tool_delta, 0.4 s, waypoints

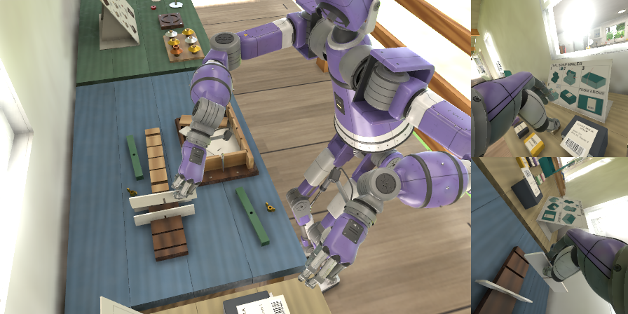R -152 799 709, -54 84 -12, 13 -6 -99, 0, tips 15 38 124, 24 52 125, 7 54 125, -10 40 60. L 144 720 430, -52 83 -20, 28 39 88, 40, tips 15 -19 125, 23 -74 125, 6 -74 125, -10 -40 66. Base. Camera 946, 0 69 73, 100 0 0

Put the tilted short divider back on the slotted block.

R536507558492499495500t501512496i498494498m499495498r500500500 L500500500500500500499t500500500r500500500 B500500500
